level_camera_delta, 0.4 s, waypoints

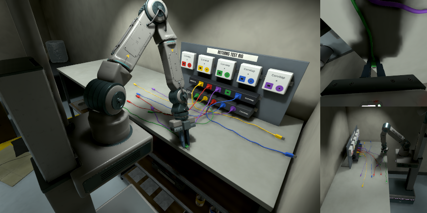R 127 536 572, 18 90 -39, 91 0 41, 14. Base. Camera 551, 1 51 86, 100 -2 0

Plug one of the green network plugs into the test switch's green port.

R510471511500500500486 B500500500
